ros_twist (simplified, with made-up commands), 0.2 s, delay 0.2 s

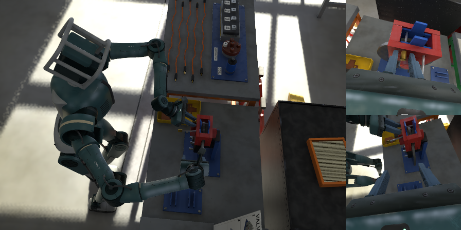R 517 -316 376, 8 72 -69, 99 -10 0, 70. L 539 -67 273, 78 -8 -62, -11 -99 0, 25. Base. Camera 346 -984 1742, 5 54 -84, 100 -2 5

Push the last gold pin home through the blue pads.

right_twist: {linear: {x: 0.000, y: 0.000, z: 0.000}, angular: {x: 0.00, y: 0.00, z: 0.00}}
right_gripper: {position: 0.070}
left_twist: {linear: {x: -0.046, y: -0.001, z: 0.057}, angular: {x: -0.02, y: -0.27, z: 0.04}}
left_gripper: {position: 0.025}
cmd_vel: {linear: {x: 0.000, y: 0.000}, angular: {z: 0.00}}
